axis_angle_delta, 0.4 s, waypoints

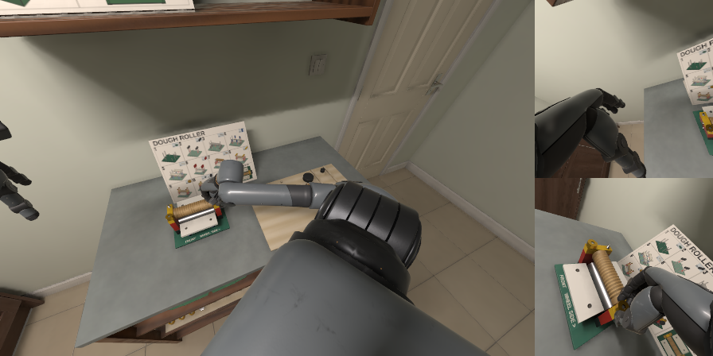R 516 -268 131, 0 1 -100, 99 11 0, 16, tips 17 32 123, 25 63 125, 6 64 125, -13 41 58. L 605 58 430, 0 0 -100, -100 0 0, 96, tips 17 13 122, 29 -106 123, 6 -107 125, -18 -107 121. Base. Head -53 47. Camera 99 -64 711, 41 -54 -73, -80 -61 0

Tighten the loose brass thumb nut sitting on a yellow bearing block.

right position: 0.1 0.0 0.2; rotation: -0.01 0.00 -1.00 49.9; gripper: 0.1; thumb: 0.2 1.6 -0.6; index: -0.1 -0.9 -0.3; middle: 0.0 -1.1 -0.4; ring: 0.0 0.0 0.0
left position: -0.1 0.0 0.0; rotation: -0.28 -0.96 0.03 0.1
base: 0.0 0.0 0.0
